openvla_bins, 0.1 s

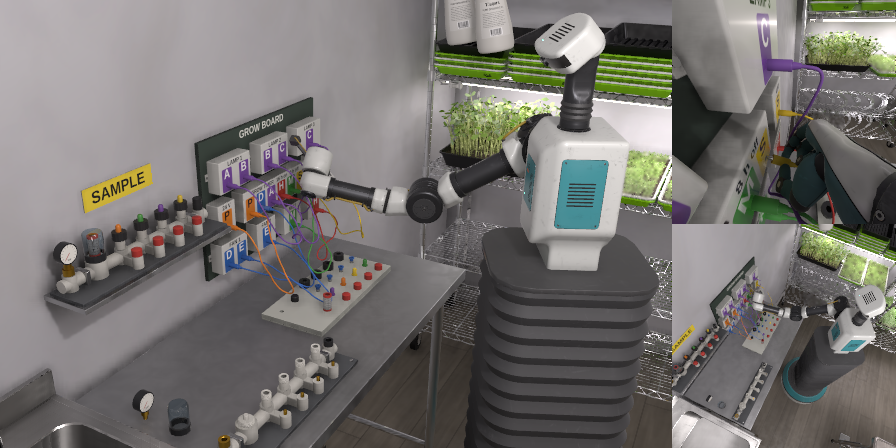R -83 -94 2124, -46 60 66, 62 -31 72, 0, tips 14 36 106, 19 56 108, 7 46 62, -10 44 56, -22 42 51. Base. Camera 975, 0 -92 -40

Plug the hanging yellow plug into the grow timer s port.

127 127 127 128 128 128 0 128 128 128 128 128 128 128 128 128 128 128 128 128 128 128 128 128 128
